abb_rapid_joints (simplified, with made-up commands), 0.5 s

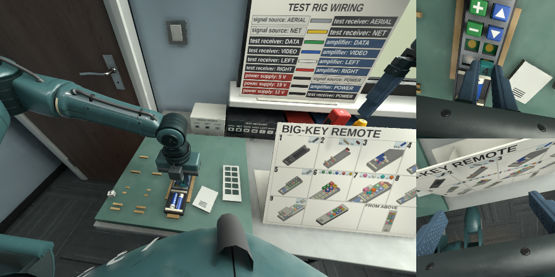R joints 126 63 -93 106 -65 113 -133, 379 -307 346, 1 1 -100, 0 -100 -1, 110. L joints 103 35 -116 122 90 -69 84, 355 118 71, -1 0 -100, -1 -100 0, 17. Torso joints 323. Base. Camera 111 10 495, 72 9 -68, 12 -99 0
T_ROB_R: MoveAbsJ [125.5,63.2,-92.6,105.6,-65.3,112.6,-132.7], v10, fine, tool0;
T_ROB_R: g_MoveTo 110.0;
T_ROB_L: MoveAbsJ [102.9,35.2,-116.1,121.8,89.6,-69.1,83.7], v10, fine, tool0;
T_ROB_L: g_MoveTo 17.1;
Set_torso [322.5];
Set_base [0.0,0.0,0.0];

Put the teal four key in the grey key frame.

T_ROB_R: MoveAbsJ [125.5,63.3,-92.6,105.8,-65.4,112.4,-132.7], v10, fine, tool0;
T_ROB_L: MoveAbsJ [102.4,34.6,-117.6,121.4,88.5,-67.6,84.1], v20, fine, tool0;
T_ROB_L: g_MoveTo 11.3;
Set_torso [323.5];
